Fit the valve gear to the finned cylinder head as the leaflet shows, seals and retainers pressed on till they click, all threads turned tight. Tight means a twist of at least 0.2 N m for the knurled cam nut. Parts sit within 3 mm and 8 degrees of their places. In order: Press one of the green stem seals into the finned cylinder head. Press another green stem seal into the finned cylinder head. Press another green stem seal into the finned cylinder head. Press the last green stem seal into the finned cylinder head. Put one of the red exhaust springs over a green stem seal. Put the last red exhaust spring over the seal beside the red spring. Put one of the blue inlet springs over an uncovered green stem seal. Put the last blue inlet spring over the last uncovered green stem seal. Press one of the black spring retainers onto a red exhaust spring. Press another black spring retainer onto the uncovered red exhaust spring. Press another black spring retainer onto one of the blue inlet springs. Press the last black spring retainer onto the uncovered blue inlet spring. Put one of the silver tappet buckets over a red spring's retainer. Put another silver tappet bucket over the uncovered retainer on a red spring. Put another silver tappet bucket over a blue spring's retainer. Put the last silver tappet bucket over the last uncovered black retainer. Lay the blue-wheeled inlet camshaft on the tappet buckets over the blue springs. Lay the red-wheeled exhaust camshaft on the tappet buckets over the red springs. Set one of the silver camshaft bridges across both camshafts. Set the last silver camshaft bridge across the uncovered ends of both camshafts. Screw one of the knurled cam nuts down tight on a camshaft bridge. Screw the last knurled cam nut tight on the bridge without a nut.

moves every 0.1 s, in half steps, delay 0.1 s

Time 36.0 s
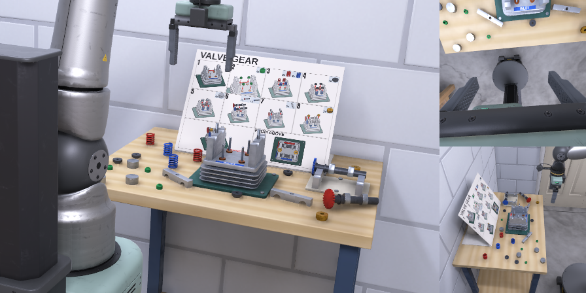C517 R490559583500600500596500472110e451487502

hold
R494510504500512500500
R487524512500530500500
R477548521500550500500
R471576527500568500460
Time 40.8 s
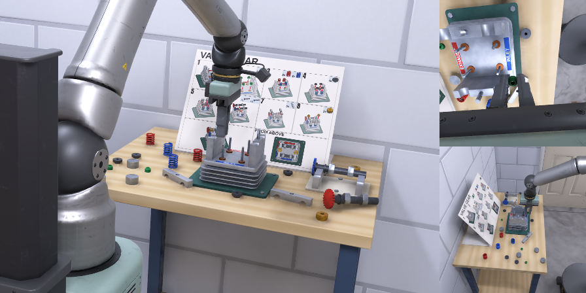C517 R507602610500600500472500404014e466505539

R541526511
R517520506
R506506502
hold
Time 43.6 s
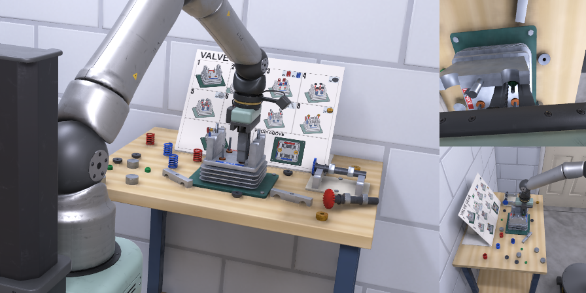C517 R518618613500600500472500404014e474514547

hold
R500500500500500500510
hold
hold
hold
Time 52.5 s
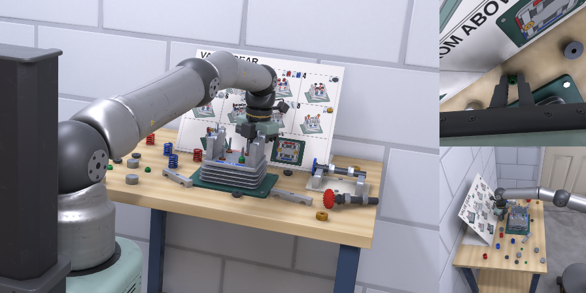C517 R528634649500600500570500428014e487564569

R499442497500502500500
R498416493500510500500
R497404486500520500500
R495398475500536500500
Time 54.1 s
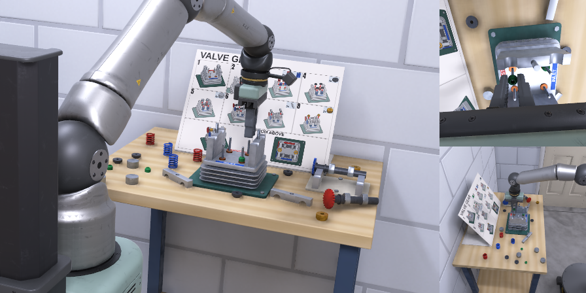C517 R522607628500600500472500404014e476522554

hold
R499504502
R499508502
R499512502
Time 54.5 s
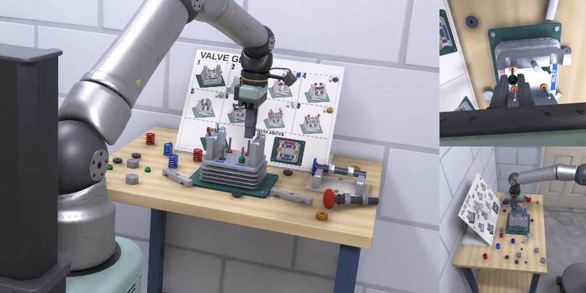C517 R522608628500600500472500404014e476522554

R499516502
R500522500
R500528500
R500530500
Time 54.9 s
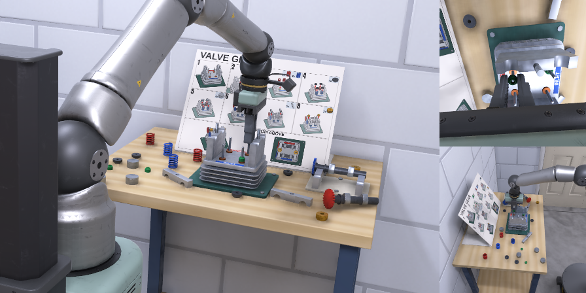C517 R522612628500600500472500404014e477524555

R500530500
R500526500
R500522500
R500520500
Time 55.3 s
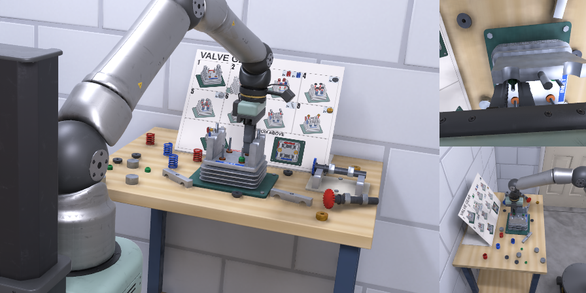C517 R522618628500600500472500404014e477526556

R500524500
R500526500
hold
hold
R499512502e507504498
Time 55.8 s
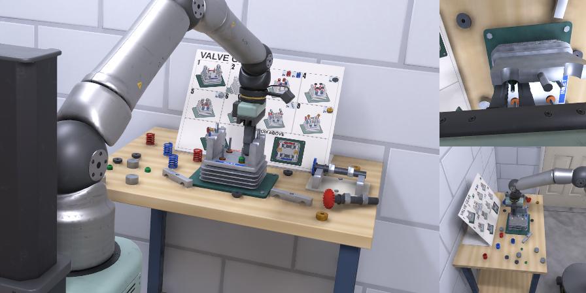C517 R522618628500600501473501404014e478526557

R499500502
R499498502
R499496502
hold
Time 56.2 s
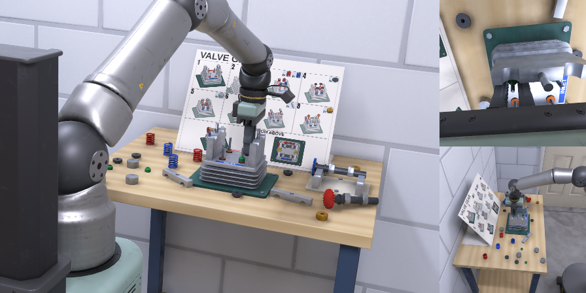C517 R522618628500600500472500404014e478526556

hold
hold
R499496502500500500511
hold
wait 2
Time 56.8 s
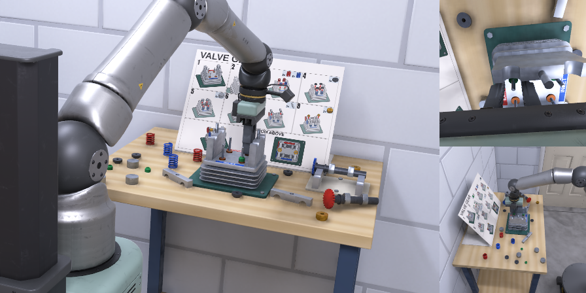C517 R522617628500600500472500404025e478526556

R501484498
R498458499
R487430500
R472410500
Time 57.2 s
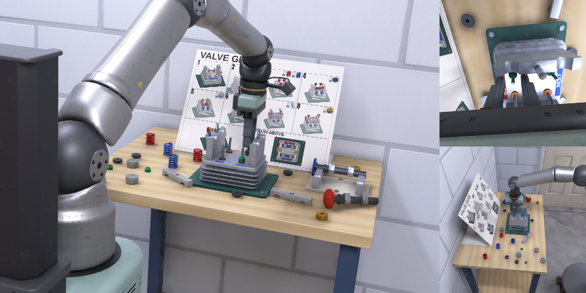C517 R521611628500600500472500404025e478524555

R449414498
R422436499
R402470500500500500505
R394500499
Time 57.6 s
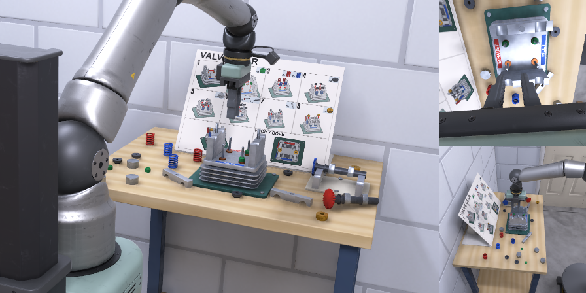C517 R508595628500600500472500404025e470515550

R394524499
R396540500499500502500
R402552500
R407558497
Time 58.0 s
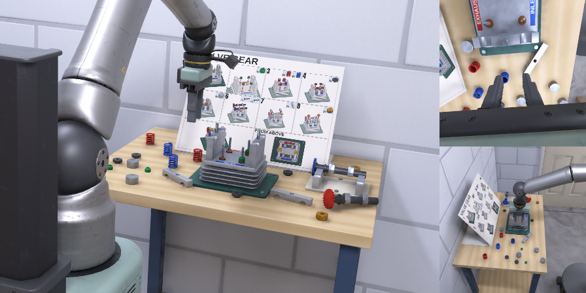C517 R485601628500600500472500404030e459510548

R409564498
R415570498
R432570500
R453560500
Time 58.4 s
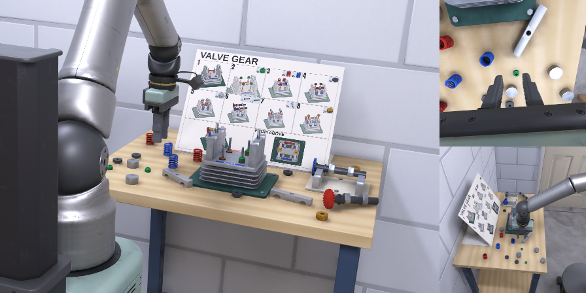C517 R465616628500600500472500404030e451511551

R475540499
R491518501
hold
hold
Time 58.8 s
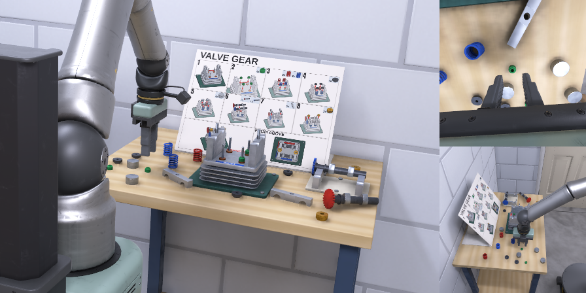C517 R460623628500600500472500404030e448514554

hold
R500518500
R500538500
R500546500
R500542500
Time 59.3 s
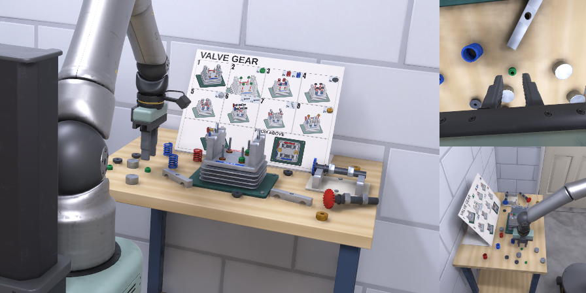C517 R461627628500600500472500404030e448515556

R500530500
R500518500
R500508500e507502503
hold
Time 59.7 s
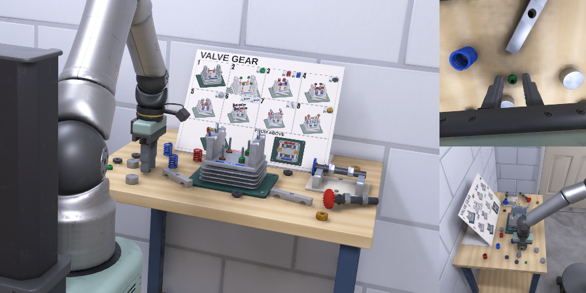C517 R461634628500600500472500404030e449518558

hold
hold
R500500500500500500470
hold
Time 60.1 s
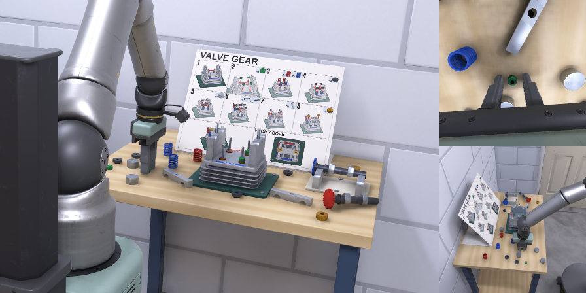C517 R461634628500600500473500404030e450518558

hold
hold
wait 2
R502476501
R506448500
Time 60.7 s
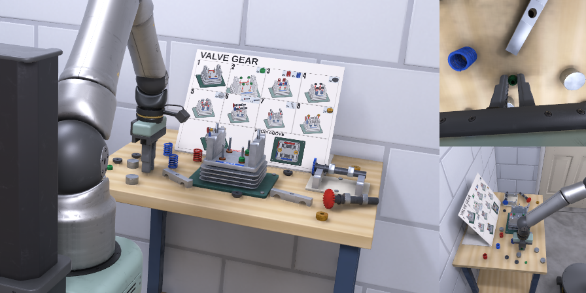C517 R461634628500600500473500404014e450518558

R519424501
R535414502
R550412504
R558418505
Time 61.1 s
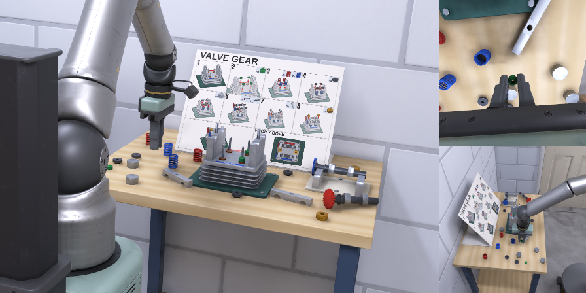C517 R466617628500600500473500404014e451512553

R569428504
R576434507
R585444506
R589454507
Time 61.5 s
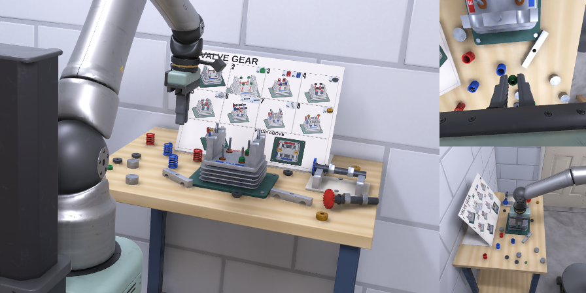C517 R482601629500600500473500404014e456509549

R595468508
R598486506
R588520505
R571548505
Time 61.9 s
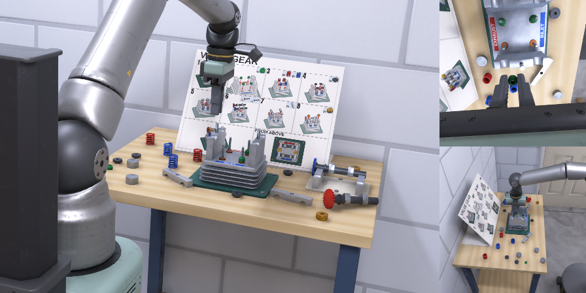C517 R503595631500600500472500404014e465513551

R541558505
R516550504
R502528501
R500508500
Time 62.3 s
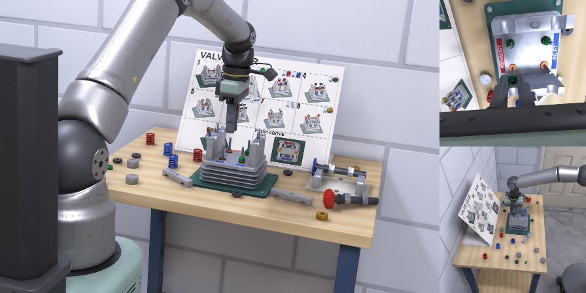C517 R510607632500600500473500404014e471520555

hold
hold
R498506499
R498510499
R500514500
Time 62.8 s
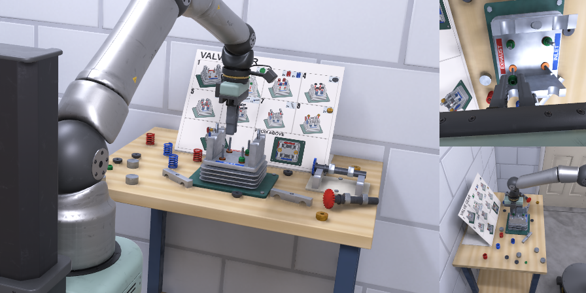C517 R510607631500600500473500404014e471520555

R500518500
R500524500
R500528500
R500530500
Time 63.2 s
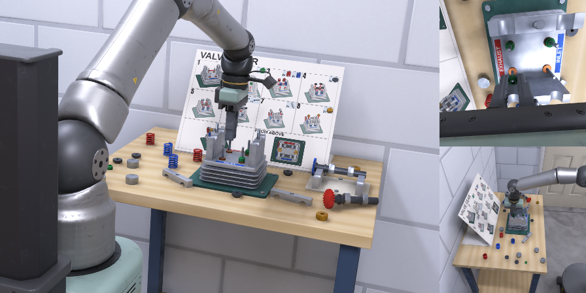C517 R510611631500600500472500404014e472522556

R500528500
R500526500
R500522500
R500520500
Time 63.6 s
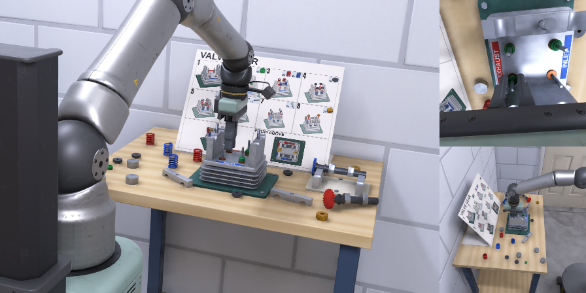C517 R510618631500600500472500404014e472524557

R498524499
R498526499
hold
hold
R498512499
